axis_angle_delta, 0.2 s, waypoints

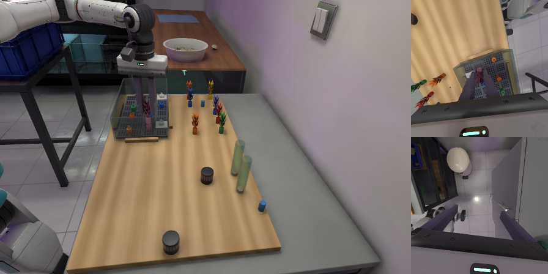R 460 -420 233, 0 0 -100, 0 -100 0, 128. L 333 429 103, 0 0 -100, -100 -4 0, 22. Base. Camera 542 -206 486, -3 81 -59, 100 8 6

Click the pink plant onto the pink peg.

right position: 0.0 0.0 0.0
left position: 0.0 0.0 -0.5; gripper: 0.0
base: 0.0 0.0 0.0
